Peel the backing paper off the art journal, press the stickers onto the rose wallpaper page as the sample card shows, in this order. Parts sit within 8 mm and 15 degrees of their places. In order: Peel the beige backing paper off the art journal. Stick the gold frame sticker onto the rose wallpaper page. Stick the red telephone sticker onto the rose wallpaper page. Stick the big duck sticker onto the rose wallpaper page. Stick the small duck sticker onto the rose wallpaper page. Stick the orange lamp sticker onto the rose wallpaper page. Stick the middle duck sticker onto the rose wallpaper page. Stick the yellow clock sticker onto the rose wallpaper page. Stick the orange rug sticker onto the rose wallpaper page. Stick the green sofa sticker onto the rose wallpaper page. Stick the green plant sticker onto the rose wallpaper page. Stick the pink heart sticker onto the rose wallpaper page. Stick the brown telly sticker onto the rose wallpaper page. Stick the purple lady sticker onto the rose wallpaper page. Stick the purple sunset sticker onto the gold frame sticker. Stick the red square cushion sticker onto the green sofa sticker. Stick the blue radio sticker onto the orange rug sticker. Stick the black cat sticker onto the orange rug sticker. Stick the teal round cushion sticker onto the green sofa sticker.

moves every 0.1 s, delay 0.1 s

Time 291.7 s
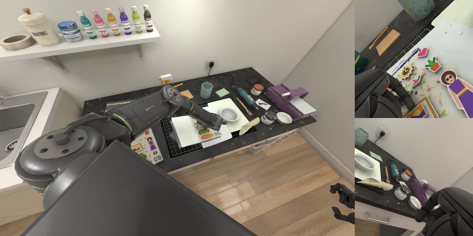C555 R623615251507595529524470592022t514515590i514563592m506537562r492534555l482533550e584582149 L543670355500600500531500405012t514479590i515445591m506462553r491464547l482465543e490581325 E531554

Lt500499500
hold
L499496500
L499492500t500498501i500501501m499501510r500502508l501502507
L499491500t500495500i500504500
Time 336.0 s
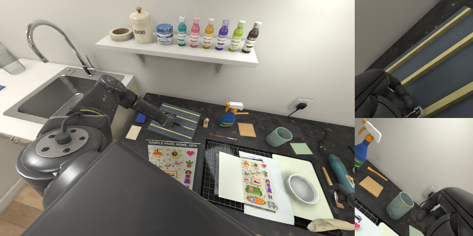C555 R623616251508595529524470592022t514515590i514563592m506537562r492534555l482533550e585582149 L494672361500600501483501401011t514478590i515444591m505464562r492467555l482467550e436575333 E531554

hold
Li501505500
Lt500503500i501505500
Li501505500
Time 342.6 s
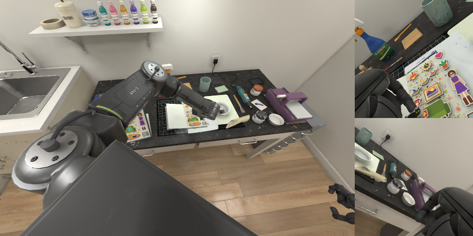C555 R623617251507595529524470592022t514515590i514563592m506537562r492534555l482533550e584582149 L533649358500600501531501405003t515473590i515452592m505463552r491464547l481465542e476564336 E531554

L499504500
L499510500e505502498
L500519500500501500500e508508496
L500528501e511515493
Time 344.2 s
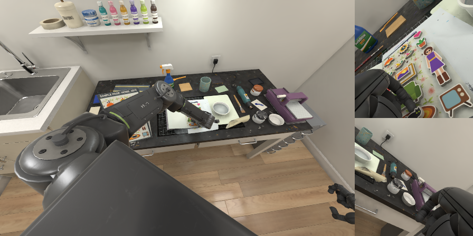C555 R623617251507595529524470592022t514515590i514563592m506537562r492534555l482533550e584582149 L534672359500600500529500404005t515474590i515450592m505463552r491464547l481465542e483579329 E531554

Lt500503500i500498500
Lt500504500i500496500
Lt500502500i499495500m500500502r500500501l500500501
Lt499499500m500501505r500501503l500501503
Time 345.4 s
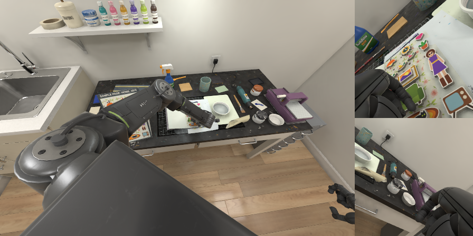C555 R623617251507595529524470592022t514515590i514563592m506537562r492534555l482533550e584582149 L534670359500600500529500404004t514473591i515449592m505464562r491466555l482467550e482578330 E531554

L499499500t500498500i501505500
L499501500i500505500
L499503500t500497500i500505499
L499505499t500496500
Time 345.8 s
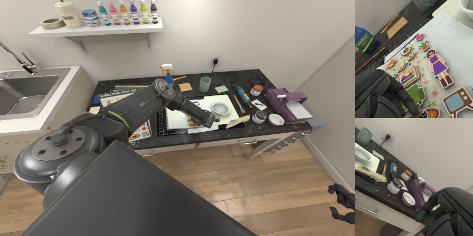C555 R623617251507595529524470592022t514515590i514563592m506537562r492534555l482533550e584582149 L534670359500600500529500404000t514471591i516455592m505464562r491466555l482467550e482577330 E531554

L499506499t500496500
L499506499t500495500i500501500
L499505500t500495500
L498505500
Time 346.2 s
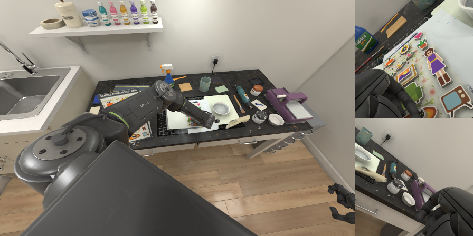C555 R623617251508595529524470592022t514515590i514563592m506537562r492534555l482533550e584582149 L534671360500600500529500404000t514466591i516457591m506464562r491466555l482467550e483579330 E531554

Lt501499499i501503499e503500499
Lt501496497i501505497m500500498r500500498l500500498
Lt501494496i501507496m500500497
Lt501494497r500500497l501500498
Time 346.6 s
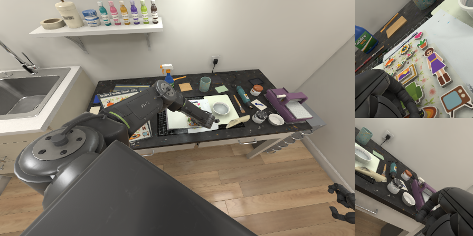C555 R623617251507595529524470592022t514515590i514563592m506537562r492534555l482533550e585582149 L534671360500600500529500404000t514466589i517458590m506463561r491466554l482467548e484578330 E531554

Lm500500497l501499498
L498502500i499505498m500500497r500500498
L498498500r500500498l500500498
L498491500m500500497r500500498l500500498
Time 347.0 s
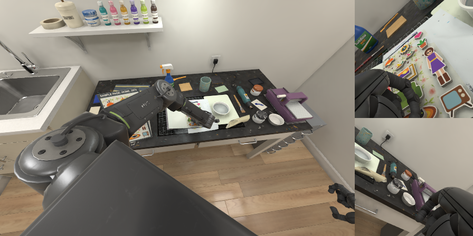C555 R623617251508595529524470592022t514515590i514563592m506537562r492534555l482533550e585582149 L534671360500600500529500404000t514466589i519459590m506463557r491466552l482466546e484578330 E531554

L497478499500501500500r500500498
L496464499m500500498
L495451499500502500500t501499499i498500499m500500501r500499500e484465516
L494444499t500507501i497491501m500500505r500500502l501501502e481461516
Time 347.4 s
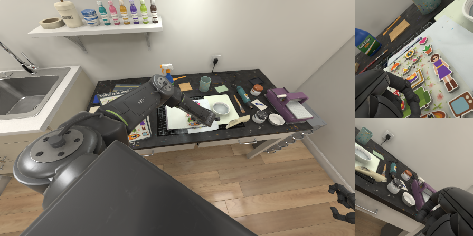C555 R623616250507595529524470592022t514515590i514563592m506537562r492534555l482533550e584582148 L533664359500600500528500404000t514466590i519459590m506463555r492466550l482466545e481574332 E531554

L495445500499502500500t500513501i497484501m500501506r500499504l500501505e484462513
L495452500t500513502i498485501m500500505e485467510
L496463500i498490500m500500503r500500503e489473507
L497474499t500503500r500500502e495479504
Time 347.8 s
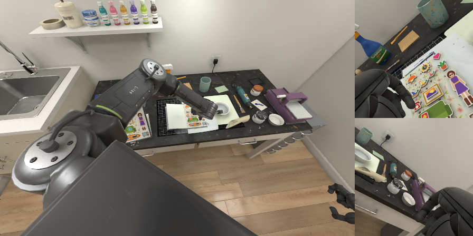C555 R623617251507595529524470592022t514515590i514563592m506537562r492534555l482533550e584582149 L532648359500600500526500403012t514478591i515444592m506464561r492466554l482467549e476563336 E531554

L497484499i499499500e498486502
Lr500500501
hold
hold
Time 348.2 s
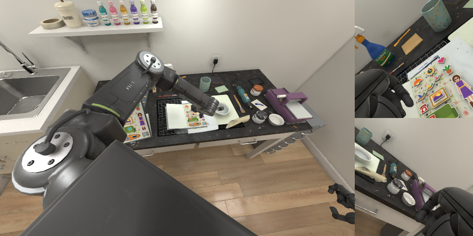C555 R623617251507595529524470592022t514515590i514563592m506537562r492534555l482533550e584582149 L532643359500600500526500403014t514480591i514441591m506464562r492466555l482467550e474557337 E531554

L499499500
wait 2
B503504503
B508512510
B513521517
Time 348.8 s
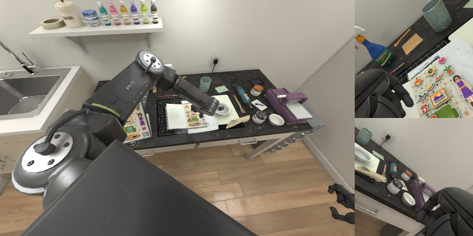C555 R623617251507595529524470592022t514515590i514563592m506537562r492534555l482533550e584583152 L531642360500600500526500403014t514480591i514441591m506464562r492466556l482467550e472557340 E531554

B518530523
B522538529
L498500501500501500500 B526544534
B529549538
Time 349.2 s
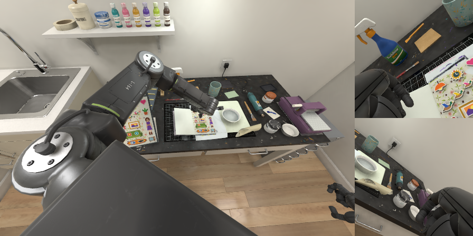C555 R622617251507595529524470592022t514515590i514563592m506537562r492534555l482533550e584583150 L531643360500600500526500403014t514480591i514441591m506464562r492466556l482467550e473557338 E531554

B532554542
B534557544
B534559545
B534559545
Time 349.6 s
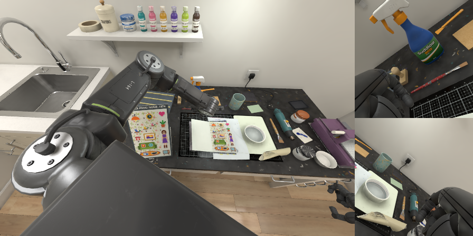C555 R622617251507596529524470592022t514515590i514563592m506537562r492534555l482533550e583582154 L531643359500600500525500403014t514480591i514441591m506464562r492466556l482467550e470557340 E531554

L498499499 B533558545
B532555543
B530551539
B527545535
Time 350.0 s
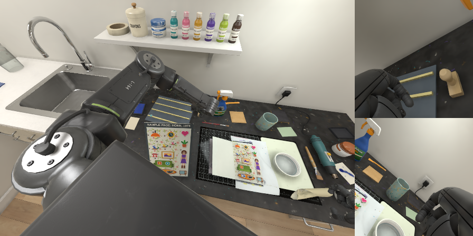C555 R623617250508596529524470592022t514515590i514563592m506537562r492534555l482533550e584582152 L532643359500600500525500403014t514480591i514441591m506464562r492466556l482467550e471557339 E531554

B523538530
B519531525
B514523518
B509515511
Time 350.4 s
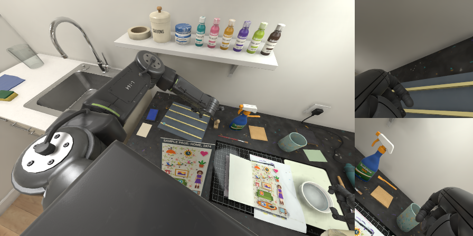C555 R623617250508596528524471592022t514515590i514563592m506537562r492534555l482533550e584582147 L532643358500600499525500403014t514480591i514441591m506464562r492466556l482467550e474557336 E531554

B504506505
hold
hold
hold
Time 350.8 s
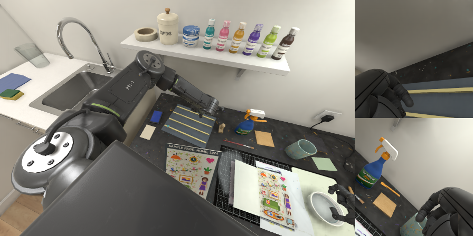C555 R623617250508595529524470592022t514515590i514563592m506537562r492534555l482533550e584582148 L532643359500600500525500403014t514480591i514441591m506464562r492466556l482467550e474557337 E531554

hold
hold
hold
hold
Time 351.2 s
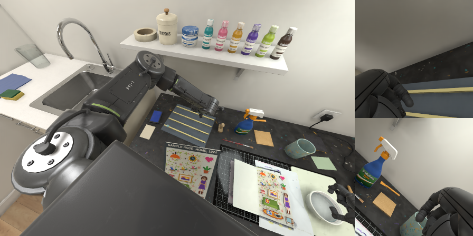C555 R623617251508596529524470592022t514515590i514563592m506537562r492534555l482533550e584582148 L532643359500600500525500403014t514480591i514441591m506464562r492466556l482467550e474557337 E531554

hold
Re502505500 L494501499500502500500
L488503499500504500500
L477507498500508500500
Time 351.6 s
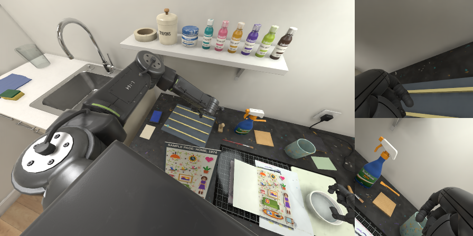C555 R623616251507595529524470592022t514515590i514563592m506537562r492534555l482533550e584583149 L531642359500600500524500403014t514480591i514441591m506464562r492466556l482467550e473557338 E531554

L467510497500511500500
L455514495500516500500
L447517494500519499500
L443519493499522499500e432512498
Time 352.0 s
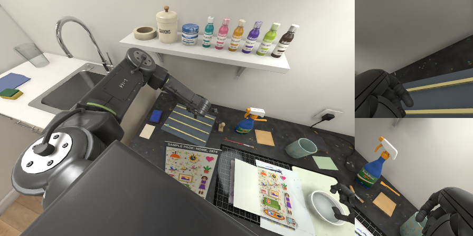C555 R623615250507596529524470592022t514515590i514563592m506537562r492534555l482533550e584582148 L523644359499600500514500401014t514480591i514441591m506464562r492466556l482467550e465556339 E531554

L442519493499523499500e425518492
L443519494500523500500e422522485
L445518495500523500500e425520479
L448517495500523500500e431516475
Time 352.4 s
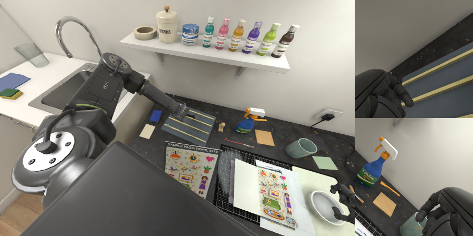C555 R623615251507595529524470592022t514515590i514563592m506537562r492534555l482533550e585582148 L503651357500600500486500401014t514480591i514441591m506464562r492466556l482467550e437562336 E531554

L452515496500522500500e442510475
L459513496501519500500e455503479
L466511497501516500500
L475508497500512500500
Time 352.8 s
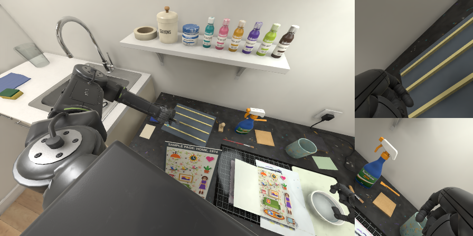C555 R623615251508595529524470592022t514515590i514563592m506537562r492534555l482533550e585582149 L491655356500600500466500406014t514480591i514441591m506464562r492466556l482467550e423564330 E531554

L483505498500508499500
L490503498
L495501499500502500500
L498500499
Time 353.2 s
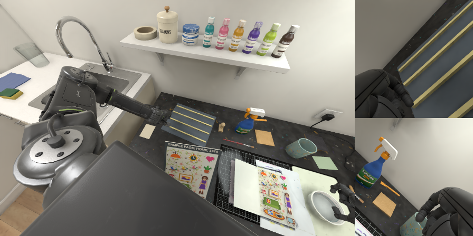C555 R623615251508596529524470592022t514515590i514563592m506537562r492534555l482533550e585582149 L484658355500600500456500410014t514480591i514441591m506464562r492466556l482467550e417564327 E531554

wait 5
L500499499
hold
hold
L500506499
L500512499
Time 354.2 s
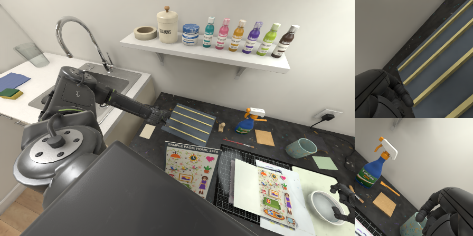C555 R623615251508596529524470592022t514515590i514563592m506537562r492534555l482533550e585582149 L484658355500600500455500411014t514480591i514441591m506464562r492466556l482467550e417564327 E531554

L500521499
L499527499
L499528500
L499526500500500499500
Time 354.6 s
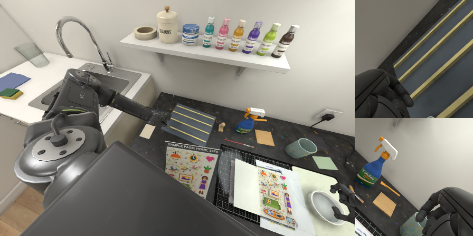C555 R623615251508596529524470592022t514515590i514563592m506537562r492534555l482533550e585582149 L484663355500600500455500411014t514480591i514441591m506464562r492466556l482467550e419567328 E531554

L499520500
L499514499
L500508499
hold
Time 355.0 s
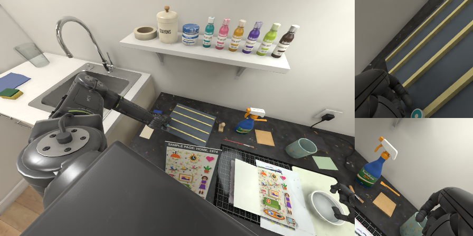C555 R623615251508596529524470592022t514515590i514563592m506537562r492534555l482533550e585582149 L484670355500600500455500411014t514480591i514441591m506464562r492466556l482467550e422571328 E531554

hold
Lt500497500i500503500
Lt500495500i500505500
hold
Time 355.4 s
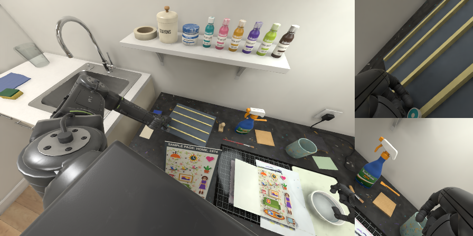C555 R623615251508596529524470592022t514515590i514563592m506537562r492534555l482533550e585582149 L484671355501600500455500411014t514479591i514442591m506464562r492466556l482467550e423572328 E531554

Li500505500
Lt500499500i500505500
Lt500503499i501505500
Lt500501499i500501499
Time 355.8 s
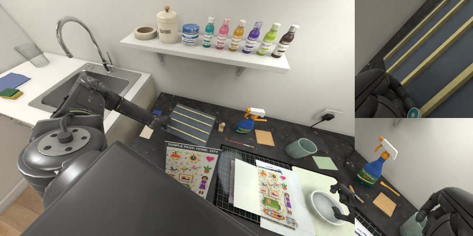C555 R623615251508595529524470592022t514515590i514563592m506537562r492534555l482533550e585582149 L484671355501600500455500411007t514475591i515448592m506464562r492466556l482467550e423572328 E531554

Lt501497498i501503498m500500499r500500499
Lt501494498i501505497m500500497r500500497l501500498
Li501506497
Lt500494498i501507497m500500497
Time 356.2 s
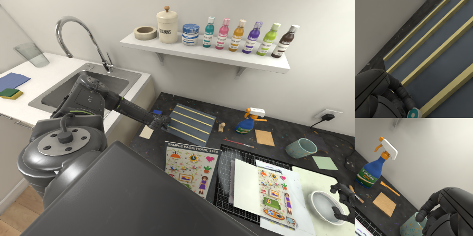C555 R623615251508596529524470592022t514515590i514563592m506537562r492534555l482533550e585582148 L484672355501600500455500411006t515475590i515449591m506464560r492466554l482467549e423572328 E531554

Lm500500497r500500498l501500498
Lr500500498
Lm500500497r500500498l500500498
Lr500500498l500500498
hold
Lm500500498r500500498l500499498
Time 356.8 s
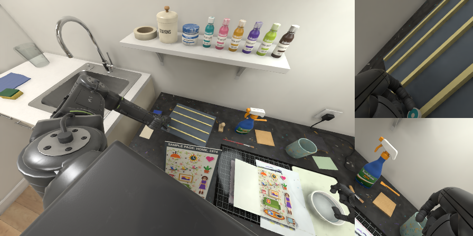C555 R623615251508596529524470592022t514515590i514563592m506537562r492534555l482533550e585582148 L484672355500600500455500411005t514474590i515449591m506464555r492466550l482467545e423572328 E531554

L499494499e500494502
L499488499
L500476499m500499499r500499499l500499499
L502466499500499500500
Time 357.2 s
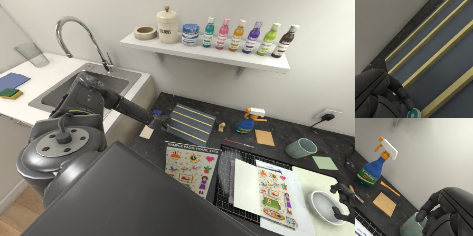C555 R623615251508596529524470592022t514515590i514563592m506537562r492534555l482533550e585582148 L484669355501600500455500411005t514474590i515450591m506464554r492466549l482466544e422571328 E531554

L511460499500495500500
L521460498500490500500
L534468497500484500500r499499499e523494513
L545478495500480500500e539503518
